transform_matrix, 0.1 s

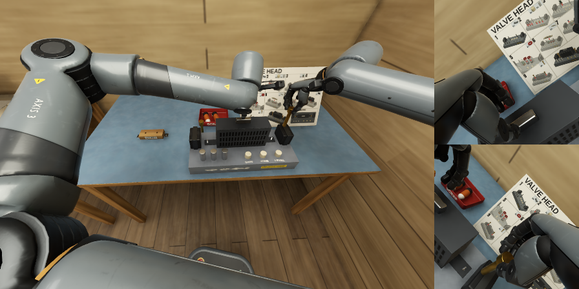R 637 -178 1032, 0 -1 -100, 88 47 0, 15, tips 16 32 123, 25 63 124, 6 64 124, -14 43 56. L 603 3 1020, 2 -6 -100, -98 -20 -1, 30, tips 17 -23 124, 26 -70 125, 6 -70 125, -13 -40 65. Camera 127 14 1356, 65 12 -75, 19 -98 0
right matrix: -0.467 0.884 0.002 0.637 0.884 0.467 -0.011 -0.178 -0.011 -0.004 -1.000 1.032; gripper: 0.015; thumb: 0.016 0.032 0.123; index: 0.025 0.063 0.124; middle: 0.006 0.064 0.124; ring: -0.014 0.043 0.056
left matrix: 0.202 -0.979 0.025 0.603 -0.977 -0.203 -0.060 0.003 0.064 -0.012 -0.998 1.020; gripper: 0.030; thumb: 0.017 -0.023 0.124; index: 0.026 -0.070 0.125; middle: 0.006 -0.070 0.125; ring: -0.013 -0.040 0.065

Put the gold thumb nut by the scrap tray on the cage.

right matrix: -0.364 0.932 0.008 0.633 0.932 0.364 -0.001 -0.162 -0.004 0.007 -1.000 1.019; gripper: 0.000; thumb: 0.021 0.066 0.107; index: 0.023 0.043 0.116; middle: 0.006 0.046 0.114; ring: -0.013 0.043 0.056
left matrix: 0.116 -0.993 0.017 0.617 -0.992 -0.117 -0.045 0.046 0.047 -0.012 -0.999 1.028; gripper: 0.032; index: 0.026 -0.071 0.125; middle: 0.006 -0.072 0.125; ring: -0.013 -0.040 0.066
